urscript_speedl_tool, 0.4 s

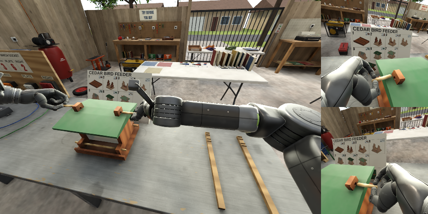R -111 298 346, -71 69 15, 21 0 98, 0, tips 17 35 106, 19 55 108, 6 44 66, -10 42 59, -22 41 54. L -435 295 404, 70 72 -7, -10 0 -99, 0, tips 18 -34 107, 19 -54 108, 6 -45 62, -10 -43 56, -22 -42 51. Base. Head 10 31. Camera 493, -1 60 80, 100 1 0

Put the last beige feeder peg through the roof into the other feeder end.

speedl(in_tool([0.003, -0.001, 0.009, -0.01, 0.04, -0.01]), a=5) # right
rq_move(255) # right
set_thumb([0.000, 0.000, 0.000]) # right
set_index([0.000, 0.000, 0.000]) # right
set_middle([0.000, 0.000, 0.000]) # right
set_ring([0.000, 0.000, 0.000]) # right
set_little([0.000, 0.000, 0.000]) # right
speedl(in_tool([0.000, 0.003, 0.002, -0.06, 0.00, 0.05]), a=5) # left
rq_move(255) # left
set_thumb([0.000, 0.000, 0.000]) # left
set_index([0.000, 0.000, 0.000]) # left
set_middle([0.000, 0.000, 0.000]) # left
set_ring([0.000, 0.000, 0.000]) # left
set_little([0.000, 0.000, 0.000]) # left
set_base([0.000, 0.000, 0.000])
set_head([0.00, 0.00])
